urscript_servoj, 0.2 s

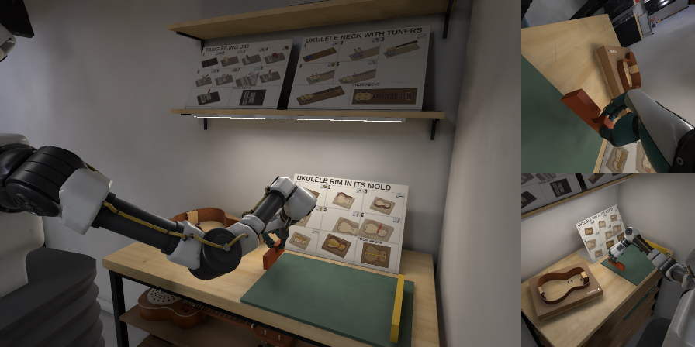R joints 36 43 71 76 -89 -96, 543 -460 966, 42 -7 -91, 17 99 0, 12, tips 15 32 124, 24 59 126, 6 59 125, -10 40 60, -21 40 55. Torso joints 394. Base. Camera -377 -691 1414, 93 29 -21, 30 -95 0
servoj([0.6254, 0.7588, 1.2320, 1.3190, -1.5470, -1.6816])
rq_move(224)
set_thumb([0.015, 0.032, 0.124])
set_index([0.024, 0.059, 0.126])
set_middle([0.006, 0.059, 0.125])
set_ring([-0.010, 0.040, 0.060])
set_little([-0.021, 0.040, 0.055])
set_torso([0.394])
set_base([0.000, 0.000, 0.0000])

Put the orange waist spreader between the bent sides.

servoj([0.6704, 0.7623, 1.3275, 1.3053, -1.6030, -1.5519])
rq_move(255)
set_thumb([0.016, 0.042, 0.122])
set_index([0.023, 0.054, 0.124])
set_middle([0.006, 0.055, 0.124])
set_ring([-0.010, 0.041, 0.058])
set_little([-0.021, 0.041, 0.053])
set_base([0.000, 0.000, -0.0005])
